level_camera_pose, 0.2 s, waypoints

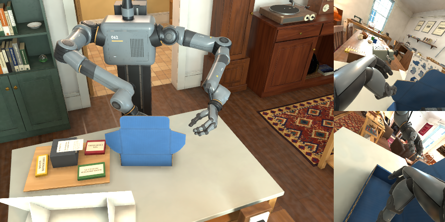R -83 914 1093, 3 100 -1, 99 -3 -16, 88, tips 17 -28 115, 28 101 125, 6 53 124, -17 99 121. L 127 819 1030, -84 43 -34, -36 2 93, 31, tips 17 -23 123, 26 -71 125, 6 -71 124, -13 -40 66. Base. Camera 1829, 1 58 81, 100 -1 0
R479729523503600499599497484088t500500500i500500500m500500500r500500500 L532705507416543466464502593031t500500500i500500500m500500500r500500500 B500500500

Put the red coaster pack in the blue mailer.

R479729523503600498599497484082t500503502i500497499m500499500r501494500
